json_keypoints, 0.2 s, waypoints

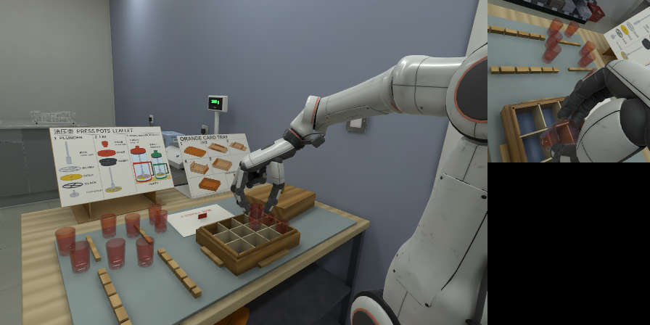R 444 -66 1009, 1 1 -100, 72 69 1, 35, tips 21 39 177, 34 94 178, 9 95 178, -14 60 80, -31 60 72. Base. Camera 4 405 1278, 71 -66 -23, -67 -74 6
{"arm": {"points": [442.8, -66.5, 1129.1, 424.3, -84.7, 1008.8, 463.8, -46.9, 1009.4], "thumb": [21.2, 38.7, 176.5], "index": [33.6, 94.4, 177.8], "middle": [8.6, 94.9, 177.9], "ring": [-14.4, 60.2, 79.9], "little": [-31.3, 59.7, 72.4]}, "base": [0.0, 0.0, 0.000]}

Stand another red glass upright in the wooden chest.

{"arm": {"points": [440.3, -107.9, 1128.7, 425.6, -122.2, 1008.8, 454.6, -94.5, 1008.7], "thumb": [21.8, 51.7, 173.5], "index": [32.7, 88.2, 176.2], "middle": [8.2, 88.4, 176.0], "ring": [-14.8, 60.8, 79.8], "little": [-30.9, 59.7, 72.2]}, "base": [0.0, -0.2, 0.000]}
